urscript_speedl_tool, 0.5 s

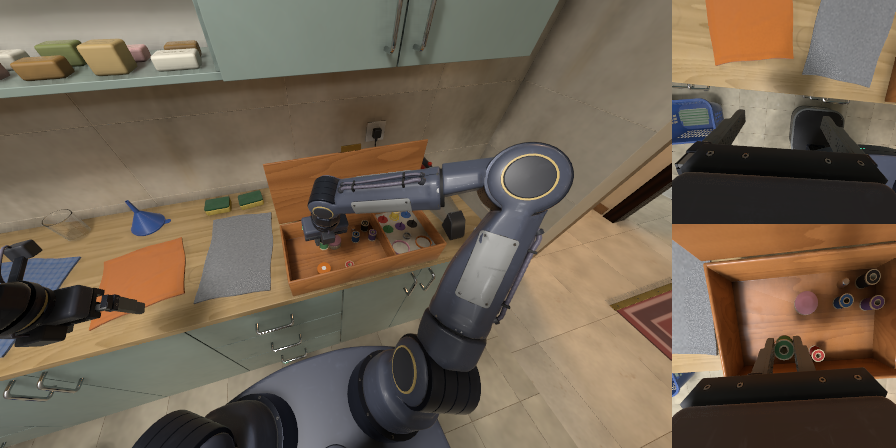R -36 523 398, -8 97 25, 96 1 28, 26. L -444 437 149, -7 97 25, 96 0 29, 110. Base. Head -16 49. Camera 658, 0 75 66, 100 0 0

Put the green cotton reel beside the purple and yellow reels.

speedl(in_tool([0.044, 0.209, 0.011, 0.00, 0.00, 0.00]), a=5) # right
rq_move(204) # right
speedl(in_tool([0.000, 0.000, 0.000, 0.00, 0.00, 0.00]), a=5) # left
rq_move(0) # left
set_base([0.000, 0.000, 0.000])
set_head([0.00, 0.00])
